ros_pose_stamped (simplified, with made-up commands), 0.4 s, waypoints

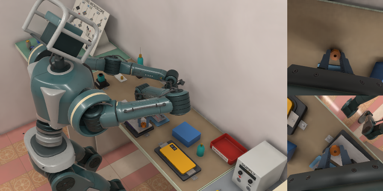R 347 -115 53, 1 0 -100, -82 57 -1, 27. L 548 -69 18, 0 0 -100, -7 -100 0, 27. Base. Camera -321 -1067 1203, 44 63 -64, 82 -57 0
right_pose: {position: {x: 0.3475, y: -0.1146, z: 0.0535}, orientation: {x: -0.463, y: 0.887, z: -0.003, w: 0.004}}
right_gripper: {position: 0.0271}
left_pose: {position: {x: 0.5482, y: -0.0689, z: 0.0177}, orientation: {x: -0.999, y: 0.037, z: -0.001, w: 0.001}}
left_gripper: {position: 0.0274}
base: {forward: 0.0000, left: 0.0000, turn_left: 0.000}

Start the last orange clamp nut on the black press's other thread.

right_pose: {position: {x: 0.3466, y: -0.1140, z: 0.0515}, orientation: {x: -0.463, y: 0.887, z: -0.003, w: 0.004}}
right_gripper: {position: 0.0217}
left_pose: {position: {x: 0.5479, y: -0.0684, z: 0.0343}, orientation: {x: -0.999, y: 0.034, z: -0.001, w: 0.001}}
left_gripper: {position: 0.0212}
